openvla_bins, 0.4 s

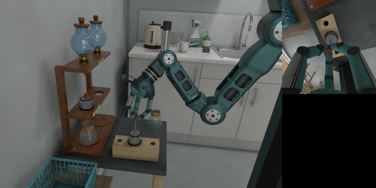R -21 81 811, -24 89 39, 81 -4 59, 9, tips 0 -12 152, 11 6 152, -12 7 152. Camera 588, 5 -92 -40

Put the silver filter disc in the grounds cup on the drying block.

127 152 139 126 128 129 0 128 128 128 128 128 128 128 128 128
